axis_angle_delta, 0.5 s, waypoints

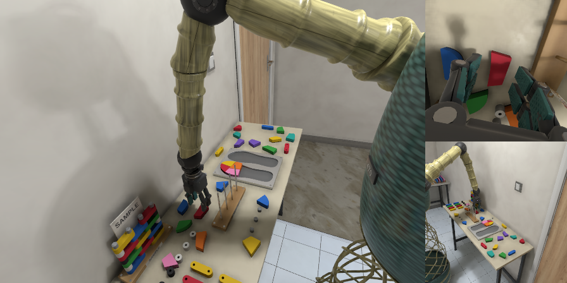R 681 -135 67, 1 -1 -100, -97 25 -1, 56. Base. Camera 353 395 730, 34 -78 -53, -94 -33 -12

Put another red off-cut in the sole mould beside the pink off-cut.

position: -0.3 -0.4 -3.2; rotation: 0.00 0.14 -0.99 0.1; gripper: 5.0
base: 0.0 0.0 0.0
